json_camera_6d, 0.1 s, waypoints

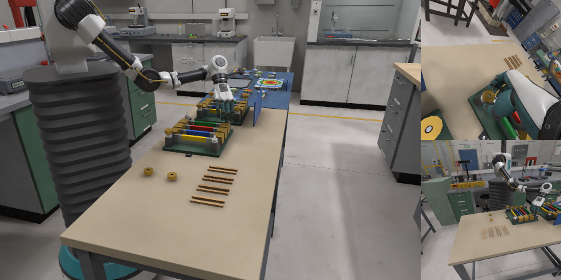R 72 -103 1262, 1 90 43, 22 41 -88, 33, tips 14 22 124, 21 71 125, 4 70 125, -12 68 121, -28 70 109. Base. Camera 1381, -1 -90 -43
{"arm": {"position": [0.072, -0.103, 1.262], "rotation": [0.975, -0.107, 0.197, 0.224, 0.415, -0.882], "gripper": 0.033, "thumb": [0.014, 0.022, 0.124], "index": [0.021, 0.071, 0.125], "middle": [0.004, 0.070, 0.125], "ring": [-0.012, 0.068, 0.121], "little": [-0.028, 0.070, 0.109]}, "base": [0.000, 0.000, 0.000]}

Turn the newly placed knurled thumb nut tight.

{"arm": {"position": [0.071, -0.102, 1.262], "rotation": [0.631, -0.337, 0.698, 0.776, 0.264, -0.573], "gripper": 0.034, "thumb": [0.014, 0.022, 0.124], "index": [0.021, 0.072, 0.125], "middle": [0.004, 0.071, 0.125], "ring": [-0.012, 0.071, 0.121], "little": [-0.028, 0.074, 0.109]}, "base": [0.000, 0.000, 0.000]}
